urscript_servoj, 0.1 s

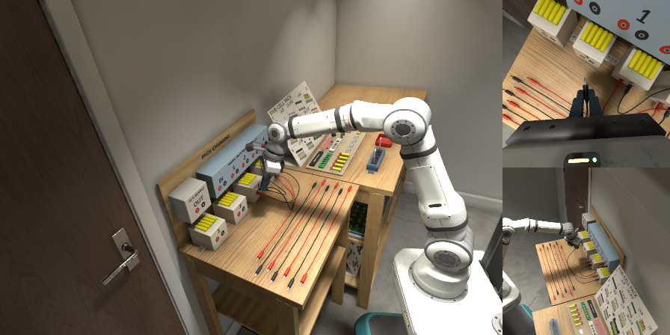R joints 24 19 91 15 55 -43, 616 -195 147, 33 8 -94, 22 -98 0, 9. Torso joints 361. Base. Camera 454 681 821, 18 -81 -55, -98 -14 -12
servoj([0.4163, 0.3300, 1.5894, 0.2558, 0.9537, -0.7581])
rq_move(234)
set_torso([0.361])
set_base([0.000, 0.000, 0.0000])

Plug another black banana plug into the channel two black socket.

servoj([0.4591, 0.3413, 1.5299, 0.2116, 0.9760, -0.6163])
rq_move(254)
set_base([0.000, 0.000, -0.0001])
